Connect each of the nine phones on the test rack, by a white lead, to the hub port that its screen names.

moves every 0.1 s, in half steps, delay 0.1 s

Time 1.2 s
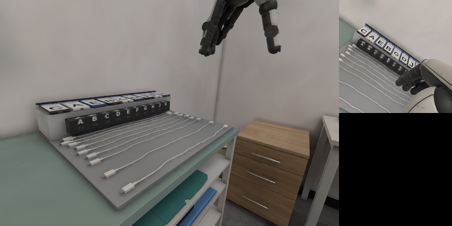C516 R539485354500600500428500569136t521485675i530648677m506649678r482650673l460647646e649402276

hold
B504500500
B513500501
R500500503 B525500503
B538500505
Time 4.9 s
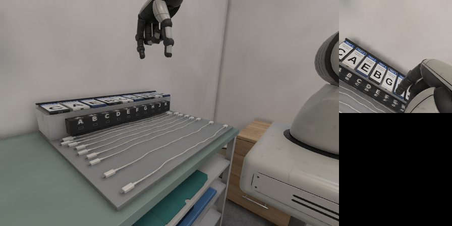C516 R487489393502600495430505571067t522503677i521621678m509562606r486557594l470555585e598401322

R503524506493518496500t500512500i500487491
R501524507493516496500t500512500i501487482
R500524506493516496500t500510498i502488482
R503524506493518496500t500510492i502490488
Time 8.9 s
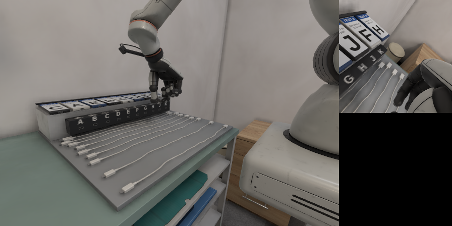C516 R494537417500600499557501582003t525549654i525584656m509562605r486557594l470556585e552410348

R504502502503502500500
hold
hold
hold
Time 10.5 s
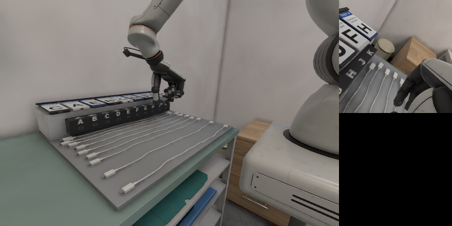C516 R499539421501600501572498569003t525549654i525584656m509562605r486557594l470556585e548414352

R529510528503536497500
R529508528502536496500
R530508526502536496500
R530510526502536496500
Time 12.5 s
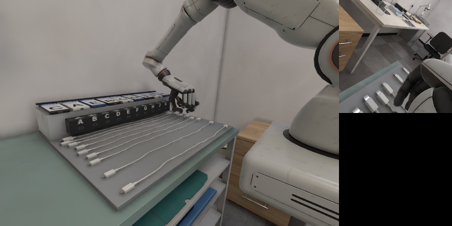C516 R522552442512599495593487465003t525549654i525584656m509562605r486557594l470556585e539441385

hold
R501510507
R504520516
R505530520500498500500
R505534517
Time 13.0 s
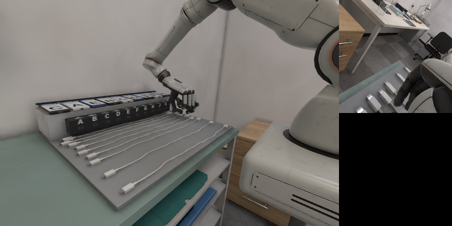C516 R522555445512599495593487465003t525549654i525584656m509562605r486557594l470556585e539444387

R504530510501498501500
R503522503
R501518499
R503520497t501499501
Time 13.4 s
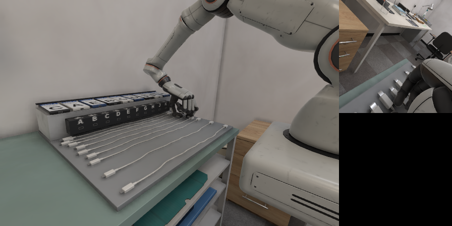C516 R522560447512599496593487466001t524550653i526583655m509562605r486557594l470556585e538447389

R503520497t501498502i500502502
Rt501500502i499503502
Rt501502502
hold
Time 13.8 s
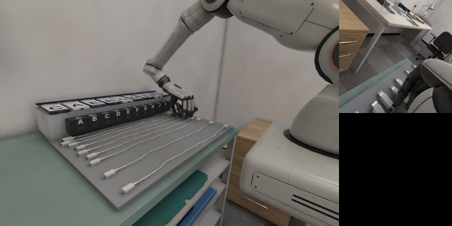C516 R522560447512599496593488466000t524552652i526583655m509562605r486557594l470556585e538447389

Rt501502502
hold
hold
Rt501501502
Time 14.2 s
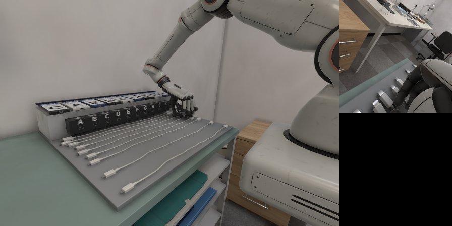C516 R521560448511599496593488466000t523554652i526584655m509562605r486557594l470556585e538447388

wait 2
Rt501497502
Rt501501501i500498500m500500499r500500499l500500499
Rt502507498i501492497m500500496r500500496l501500496
Rt503514494i503486493m500499495
Rt504516493i503486493m500500495r500500496l501501496
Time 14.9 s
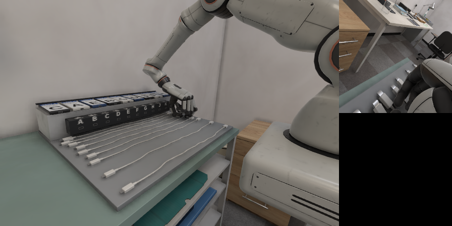C516 R521561448511599496593488466000t524555651i526580654m509562603r486557591l470556582e538447389

Rt503513495m500500495r500500496l501501496
Ri501490497m500500495r500500496
Rt502512495i501490496m500500496r500501496l501501497
Rt503513494i502488495m500500496r500501496l500501497
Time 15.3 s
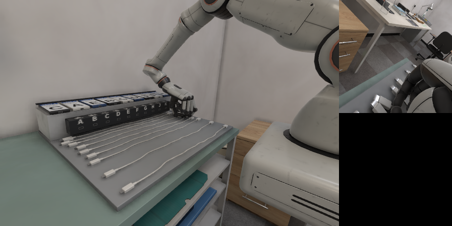C516 R522561447512599496593487466000t524559651i527577653m509561596r486557586l470557577e538448389

Rt503514494m500500496r500501496l500501497
Rm500500496r500501496l500501497
Rt502515493i502487494m500501497l500501497
Rm500502498r499502498
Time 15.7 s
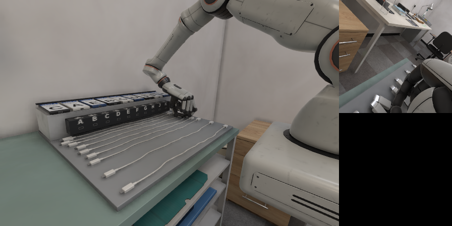C516 R522561447512599496593487466000t525559652i527577653m509562591r486558581l469558574e538448389

Rm500502498r499502498l500501499
R504506496
R504496496t502512494i502489495r500502499
R506486495t502510496i502491497m500500501r500501500l501500501
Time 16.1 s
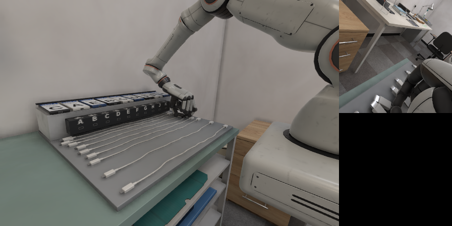C516 R522560447512599496593487466000t524559653i527577654m509564589r486560580l469559572e538447389

R506474495t502509496i502492497m500500502r500500502l501499502
R504464496t502510495i502491496
R504462496r499500500l501500500
R504476496t501508496i500494497m500500499r500501498l500501499
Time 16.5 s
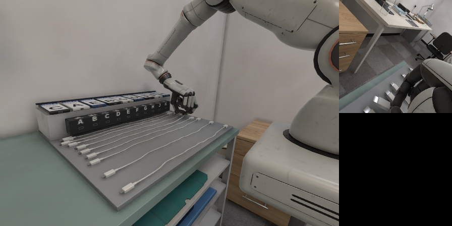C516 R523554446511599496593488466000t525559654i528576655m509564591r486560582l469559574e540442387

Rm500500498l500501498
Rr500501498
hold
hold
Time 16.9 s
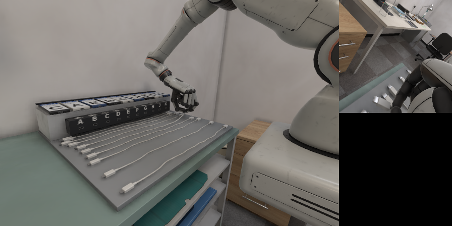C516 R523553446512599495593488466000t524559654i526577655m509564589r486561579l469560572e540442386

hold
R504496507500496500500
R507494516500490500500
R508486520500484500500
R505480517499476499500
R494478503499470499500t502509496i502493497
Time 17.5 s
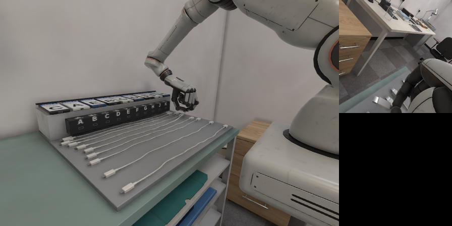C516 R524551450512599496596487475000t524559654i526577655m509564589r486561579l469560572e540441386

R482480484500466497500t502511494i502491495
R466486461500464497500t502513493i502489494
R455494443500464497500t502515492i502487493
R447498435501464499500t503516491i503485492
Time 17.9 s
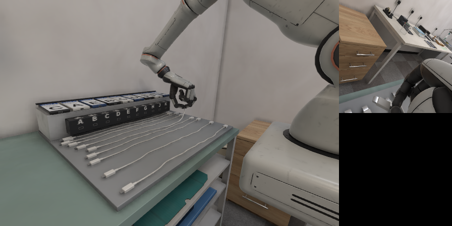C516 R519548445514599498599486501000t524560654i527577656m509564589r486561579l469560572e538434377

R446502433501464499500t503518489i503483490
R446502433499466499500
R447502435499466499500t503517490i503484491
R447502435499464499500t504519489i504483490
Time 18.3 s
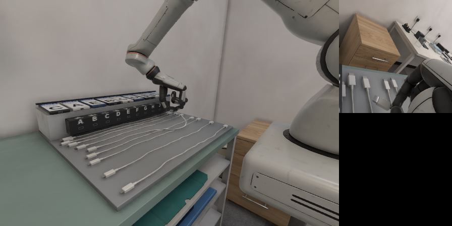C516 R507549431516599503595484527000t524560655i526576656m509564589r486561579l469560572e534429365

R450504435499466499500
R448504436499466499500
R447504440499466499500i504482489
R448504456500472500500
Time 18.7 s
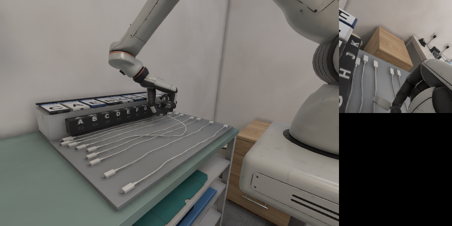C516 R495550417517598507584482551000t524560655i526576656m509564589r486561579l469560572e530427355

R453508473499480501500
R456510491499488501500
R463508504t503518490i503484491m500501500
R476506509499498501500t503518489i503483490
